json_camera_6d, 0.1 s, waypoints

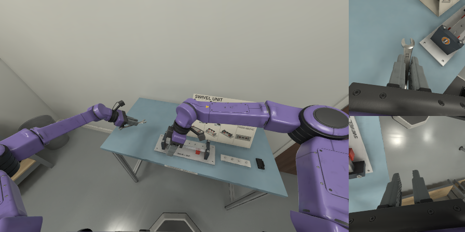R -18 152 514, -34 81 48, -3 50 -87, 24. L -242 39 726, 65 27 71, 43 64 -64, 13. Base. Camera 1554, 0 -71 -71
{"right": {"position": [-0.018, 0.152, 0.514], "rotation": [0.941, 0.306, 0.143, -0.031, 0.499, -0.866], "gripper": 0.024}, "left": {"position": [-0.242, 0.039, 0.726], "rotation": [0.629, -0.718, -0.299, 0.428, 0.641, -0.637], "gripper": 0.013}, "base": [0.000, 0.000, 0.000]}

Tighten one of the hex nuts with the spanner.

{"right": {"position": [-0.016, 0.151, 0.517], "rotation": [0.939, 0.314, 0.142, -0.034, 0.495, -0.868], "gripper": 0.024}, "left": {"position": [-0.239, 0.038, 0.729], "rotation": [0.630, -0.715, -0.303, 0.421, 0.642, -0.640], "gripper": 0.001}, "base": [0.000, 0.000, -0.002]}
